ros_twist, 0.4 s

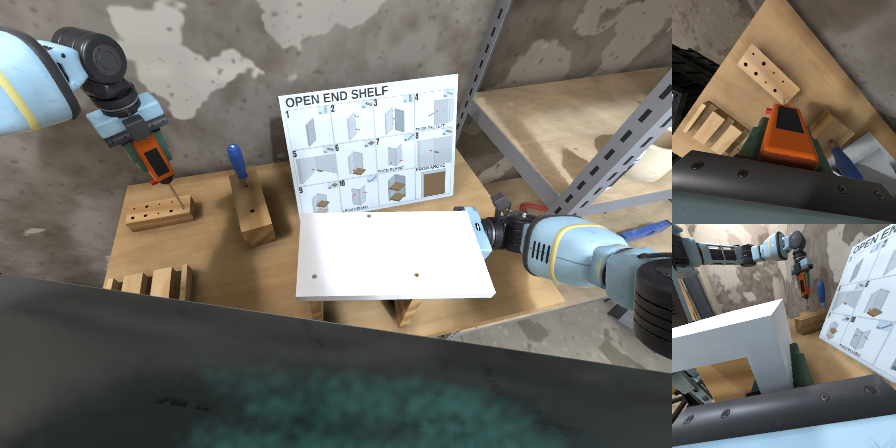R 482 -114 105, -17 99 3, 99 17 0, 18. L 522 457 197, 0 1 -100, 79 -62 0, 42. Base. Head 9 53. Camera 95 10 627, 59 9 -80, 15 -99 0

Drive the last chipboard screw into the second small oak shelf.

right_twist: {linear: {x: 0.000, y: 0.000, z: 0.000}, angular: {x: 0.00, y: 0.00, z: 0.00}}
right_gripper: {position: 0.001}
left_twist: {linear: {x: -0.001, y: -0.001, z: 0.038}, angular: {x: 0.00, y: 0.00, z: 0.00}}
left_gripper: {position: 0.032}
cmd_vel: {linear: {x: 0.000, y: 0.000}, angular: {z: 0.000}}
head: {pan: 0.00, tilt: 0.00}
